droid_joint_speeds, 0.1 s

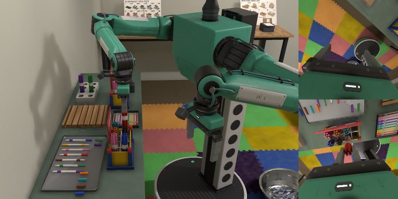R joints 98 9 -99 97 -83 82 -70, 508 74 236, 0 0 -100, -40 -92 0, 25. L joints 122 89 -108 113 96 -102 25, 436 516 320, 0 0 -100, 0 -100 0, 110. Torso joints 654. Base. Camera 879 1067 850, -39 -79 -48, -90 44 0

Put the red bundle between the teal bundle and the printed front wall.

[-0.25, -0.03, -0.19, -0.03, -0.27, -0.20, 0.03, 1.00, 0.00, 0.00, 0.00, 0.00, 0.00, 0.00, 0.00, 0.00, 0.001, 0.000, 0.000, 0.00]
